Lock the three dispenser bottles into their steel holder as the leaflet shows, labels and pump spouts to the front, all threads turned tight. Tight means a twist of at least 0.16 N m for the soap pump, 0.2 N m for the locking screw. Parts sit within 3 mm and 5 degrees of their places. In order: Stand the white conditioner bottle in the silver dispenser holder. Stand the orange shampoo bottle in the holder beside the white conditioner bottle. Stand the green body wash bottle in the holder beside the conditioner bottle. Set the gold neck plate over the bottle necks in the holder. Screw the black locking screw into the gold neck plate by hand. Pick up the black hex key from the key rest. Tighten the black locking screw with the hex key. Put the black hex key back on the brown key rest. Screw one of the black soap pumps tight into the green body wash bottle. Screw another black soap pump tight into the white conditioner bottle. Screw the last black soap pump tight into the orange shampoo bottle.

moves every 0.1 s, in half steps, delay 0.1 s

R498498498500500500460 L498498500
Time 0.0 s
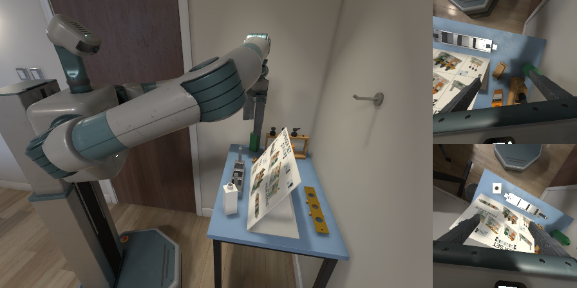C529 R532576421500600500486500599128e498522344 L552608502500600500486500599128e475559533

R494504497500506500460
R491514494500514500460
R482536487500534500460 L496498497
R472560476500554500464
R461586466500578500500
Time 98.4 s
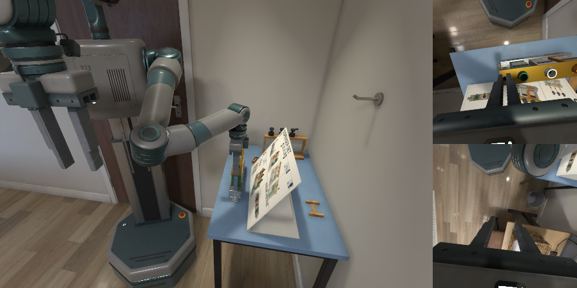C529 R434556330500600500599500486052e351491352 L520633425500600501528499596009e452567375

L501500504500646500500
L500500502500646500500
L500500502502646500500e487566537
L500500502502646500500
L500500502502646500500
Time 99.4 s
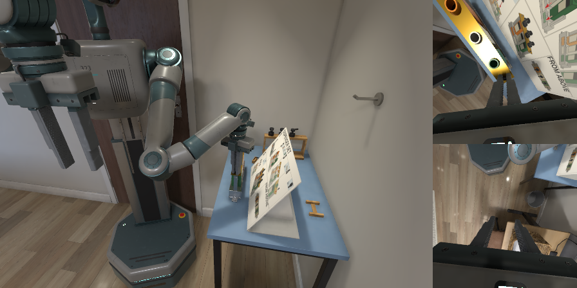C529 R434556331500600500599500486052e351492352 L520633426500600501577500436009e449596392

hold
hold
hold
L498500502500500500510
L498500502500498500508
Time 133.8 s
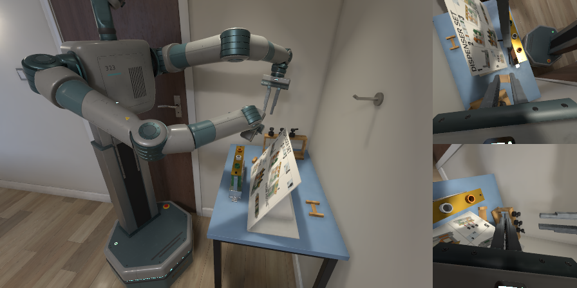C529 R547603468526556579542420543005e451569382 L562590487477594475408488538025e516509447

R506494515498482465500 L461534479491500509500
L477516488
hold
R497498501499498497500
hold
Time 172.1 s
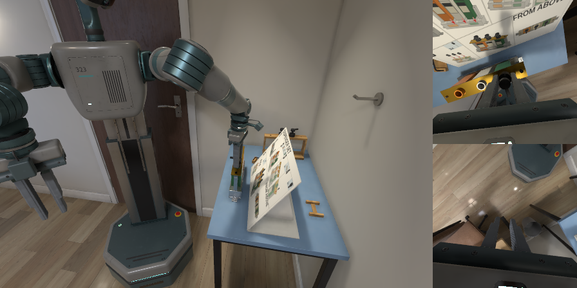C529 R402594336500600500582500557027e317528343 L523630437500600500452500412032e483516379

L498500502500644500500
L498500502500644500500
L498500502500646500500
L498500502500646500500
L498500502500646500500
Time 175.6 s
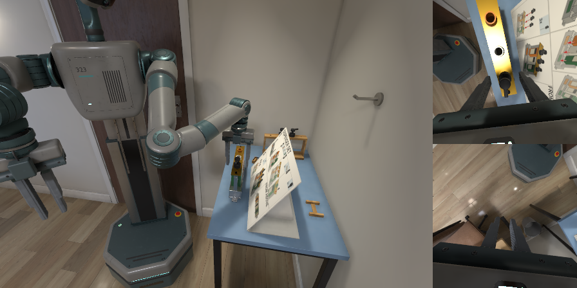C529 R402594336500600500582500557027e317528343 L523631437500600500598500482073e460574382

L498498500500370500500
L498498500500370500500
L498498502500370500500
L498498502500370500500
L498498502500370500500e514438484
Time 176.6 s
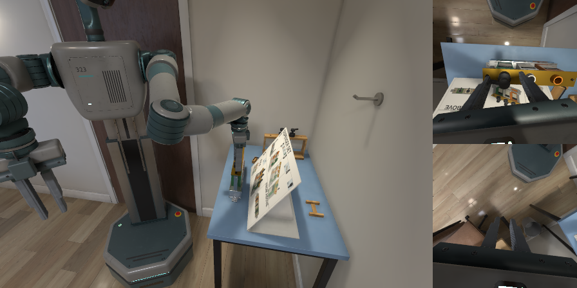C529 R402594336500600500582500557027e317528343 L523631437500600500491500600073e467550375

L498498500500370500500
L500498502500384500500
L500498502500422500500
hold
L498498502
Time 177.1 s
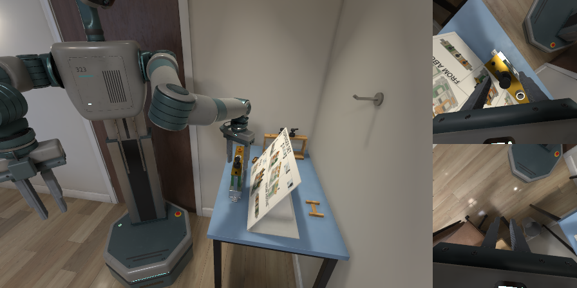C529 R402594336500600500582500557027e317528343 L523631437500600500423500564073e471540375

hold
hold
L498498502500500500460
L498498502500500500460
L498498502500500500460
L498498502500500500466
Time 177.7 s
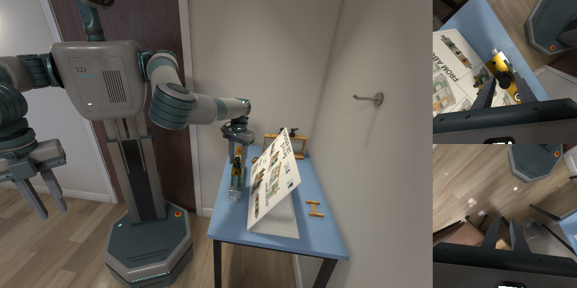C529 R402594336500600500582500557027e317528343 L523631437500600500422500562033e472539375

hold
hold
L498498502500518500500
L498498502500558500500
L498498502500600500500
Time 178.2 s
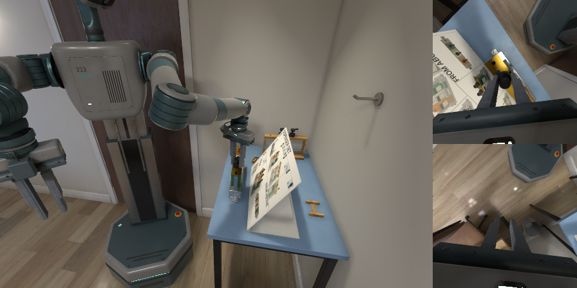C529 R402594336500600500582500557027e317528343 L523631437500600500424500566032e471540375

L498500502500628500500
L498500502500640500500
L498500502500644500500
L498500502500634500500e477552506
L498500502500608500500
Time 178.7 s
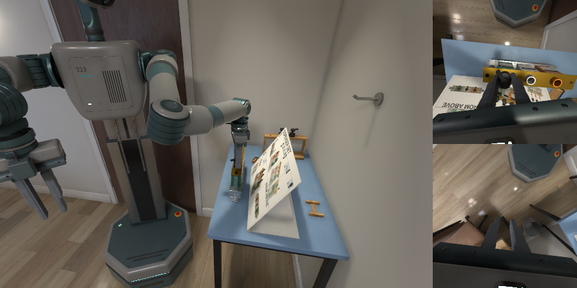C529 R402594336500600500582500557027e317528343 L523631437500600500505500600032e467550375

L498498502500578500500
L498498502502554500500
L498498502502538500500
hold
L498498502500512500500
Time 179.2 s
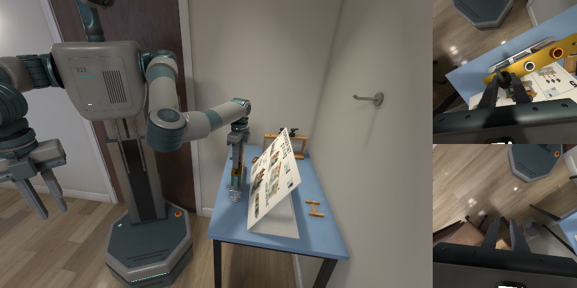C529 R402594336500600500582500557027e317528343 L523631437500600500551500586032e465556376

hold
hold
hold
L498498502500502500515
hold
hold
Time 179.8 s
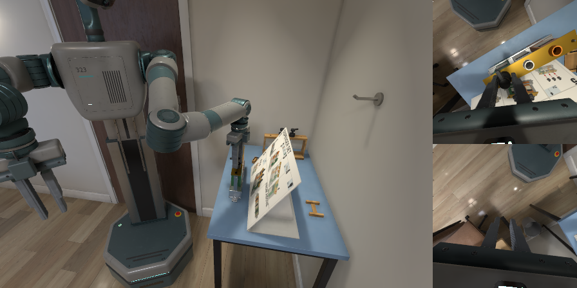C529 R402594336500600500582500557027e317528343 L523631437500600500553500585047e465557377

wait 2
L500492502
L500482502
L498458502
L498436502
L508424511500492500500
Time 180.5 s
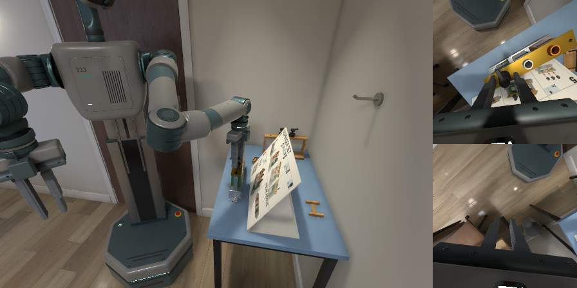C529 R402594336500600500582500557027e317528343 L523628437500600500554500584047e465556376

L520426525500482500500
L545442552500460500500
L569458578500438500500
L591472601500420500500
L603482613500410500500
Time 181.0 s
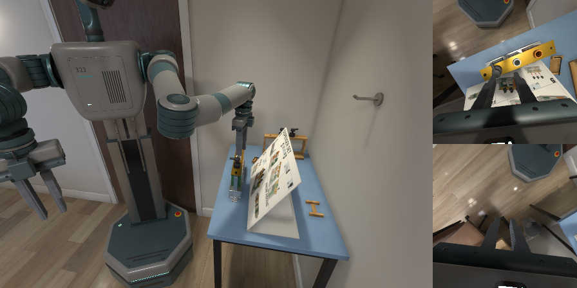C529 R401594336500600500582500557027e317528343 L528615443500600500537500593047e477546377

L608488621500406500500
L610490622500404500500
L608490623500404498500
L608490623500404498500
L608490621500404498500
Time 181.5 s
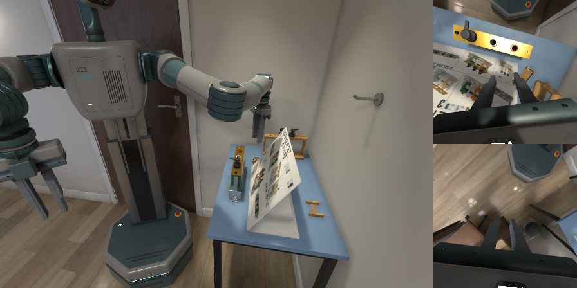C529 R402594336500600500582500557027e317528343 L551613467499600500473500596047e510542394

L608490621502404498500
L608490621502404498500
L608490623502404498500
L608492621500404498500
L608494619500404498500
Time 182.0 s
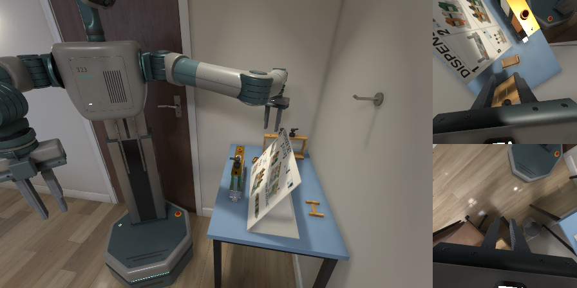C529 R402594336500600500582500557027e316528343 L573611492499600500418499557047e533538419

L600500610500412498500
L588508597501422496500
L566524571501442496500
L542540546501462496500
L522546521
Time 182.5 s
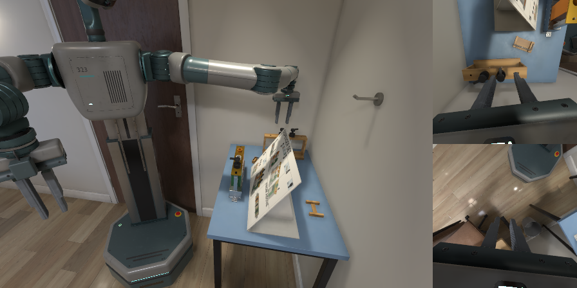C529 R402594336500600500582500557027e316528343 L593613514499600500400499501047e546537445

L507540507
L502524502
L498512500
hold
hold
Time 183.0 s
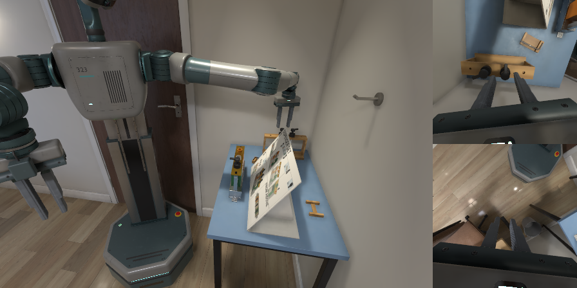C529 R402594336500600500582500557027e316528343 L596620516500600500400500493047e547540449

hold
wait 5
L496502501500498500500
L496510501
L496524501
L498536500
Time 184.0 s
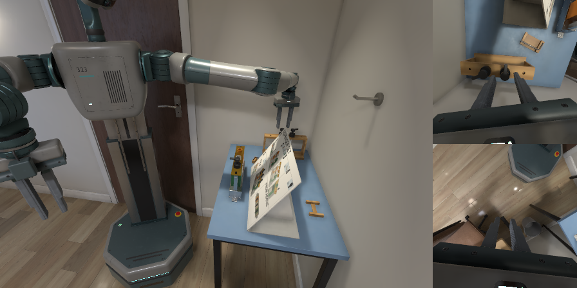C529 R402594336500600500582500557027e316528343 L595621516500600500400500492047e547540448

L498544500
L498546500
L498536500
L498526502
hold
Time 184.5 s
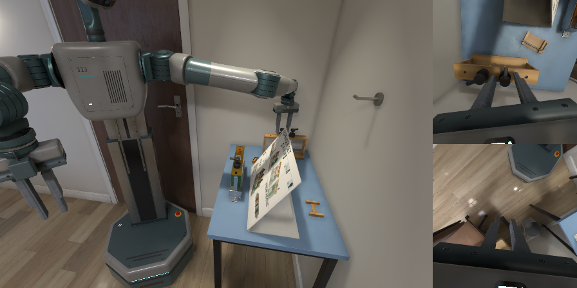C529 R402594336500600500582500557027e316528343 L595630516500600500400500492047e547543450

hold
hold
hold
L496498501500500498460
L496498501500500498460
L498498500500500500460
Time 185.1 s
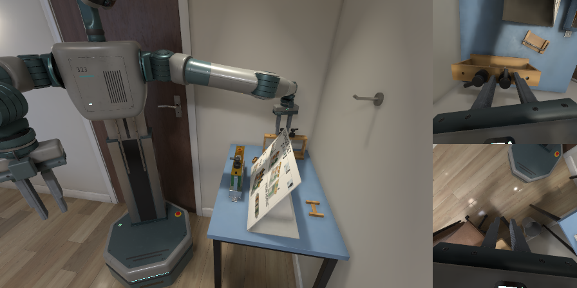C529 R402594336500600500582500557027e316528343 L595631516500600500400500492039e547544450

hold
hold
hold
L496486503
L496472503
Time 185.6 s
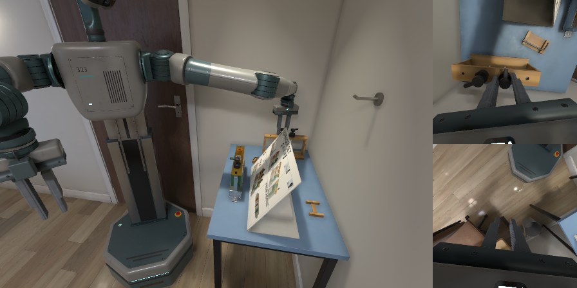C529 R402594336500600500582500557027e316528343 L595631516500600500400500492031e546544450

L496442503
L498414500
L498384500
L496368501
L494372501498500500500
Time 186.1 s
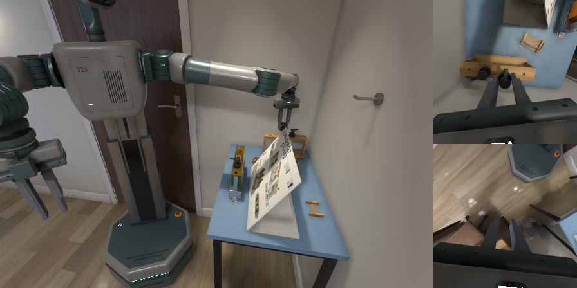C529 R402594336500600500582500557027e316528343 L595620516500600500400500492031e546540448

L487388496498504500500
L468416477498518500500
L444440454498534500500
L416460428500554500500
L395470411500566500500
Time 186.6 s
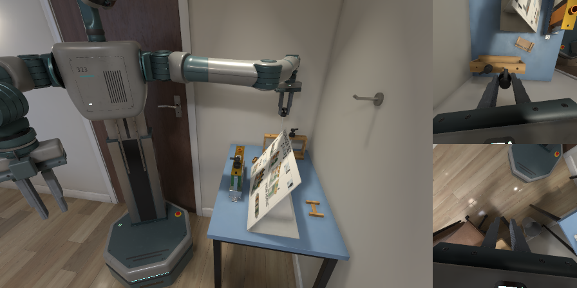C529 R402594336500600500582500557027e316528343 L592599513501600500400501500031e545533442

L381478399500576502500
L374484394500578502500
L372486395501580504500
L370488395501580504500
L372488395501582504500
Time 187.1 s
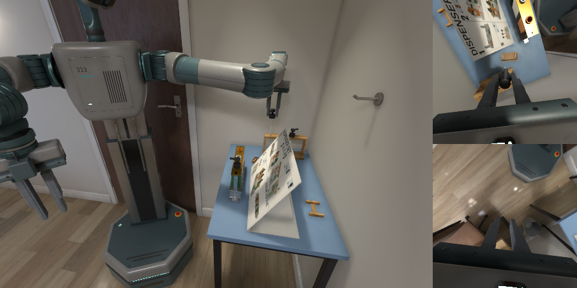C529 R402594336500600500582500557027e316528343 L569594493502600500413501548031e532534417

L372488393500582502500
L372488393500582502500
L372488395500580502500
L377492398501576504500
L384496407501572504500
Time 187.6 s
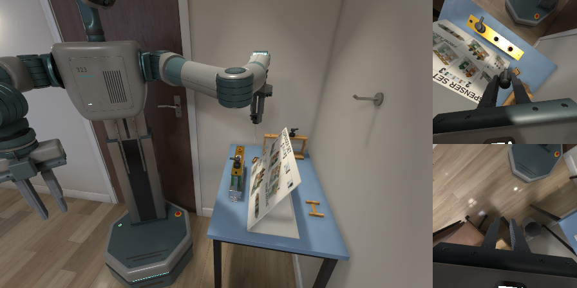C529 R402594336500600500582500557027e317528343 L544592470502600500453501588031e511533394

L403508422501560504500e378514432
L426520443498546502500
L454530465498528502500
L477530483
L489520496
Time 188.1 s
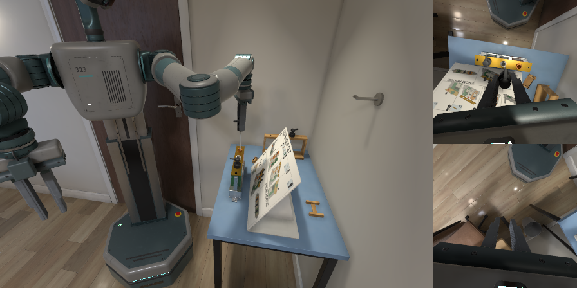C529 R401594336500600500582500557027e317528343 L526594455501600500491500600031e489536381

hold
L498502502
hold
hold
hold
L498508502
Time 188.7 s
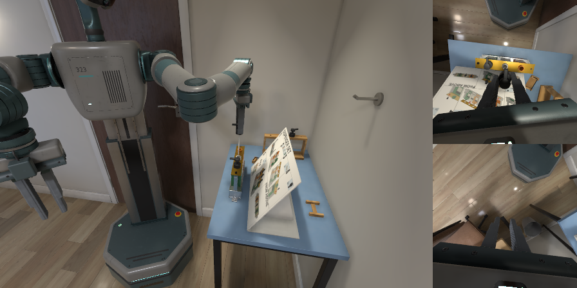C529 R402594336500600500582500557027e317528343 L525597454500600500493500600031e487538380

L498522502502502498500
L498544502
L498564500
L498582500
L498590502
